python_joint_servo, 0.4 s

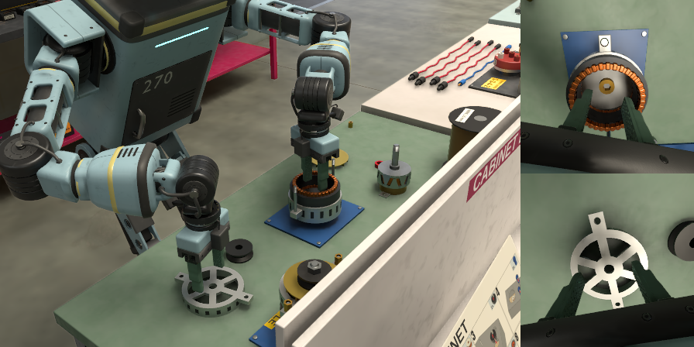R joints 92 51 -73 91 75 -88 24, 537 -327 56, 0 0 -100, -24 97 0, 68. L joints 110 10 -92 77 -96 85 -38, 543 11 100, 2 0 -100, 97 -26 2, 42. Torso joints 408. Base. Camera 1195 -890 784, -58 64 -51, 76 65 -5
right.servo_j([1.600, 0.889, -1.268, 1.588, 1.301, -1.539, 0.415])
right.gripper.move(0.068)
left.servo_j([1.924, 0.179, -1.606, 1.346, -1.678, 1.487, -0.655])
left.gripper.move(0.042)
torso.move(0.408)
base.move(0.000, 0.000, 0.000)

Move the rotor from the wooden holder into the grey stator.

right.servo_j([1.595, 0.886, -1.271, 1.583, 1.298, -1.535, 0.415])
left.servo_j([2.004, 0.229, -1.571, 1.374, -1.607, 1.553, -0.685])
torso.move(0.410)
